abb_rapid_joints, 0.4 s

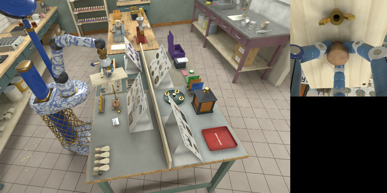R joints 27 14 9 82 -2 84 -92, 481 -146 348, 1 0 -100, 28 96 1, 15, tips 0 -18 144, 13 9 145, -10 8 145. Torso joints 577. Base. Camera 658 -1218 1095, 6 72 -70, 99 -14 -6
MoveAbsJ [26.7,14.1,9.1,81.8,-1.8,83.7,-91.7], vmax, fine, tool0;
g_MoveTo 14.9;
Set_thumb [0.0,-18.5,144.4];
Set_index [12.7,8.6,144.8];
Set_middle [-9.9,7.6,145.3];
Set_torso [576.7];
Set_base [0.0,0.0,0.0];

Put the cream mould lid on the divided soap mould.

MoveAbsJ [26.8,14.0,9.0,81.7,-1.7,83.8,-91.9], vmax, fine, tool0;
g_MoveTo 0.2;
Set_thumb [1.0,3.2,132.5];
Set_index [-15.3,-9.4,121.8];
Set_middle [13.9,-5.7,129.0];
Set_base [5.3,39.2,-0.1];
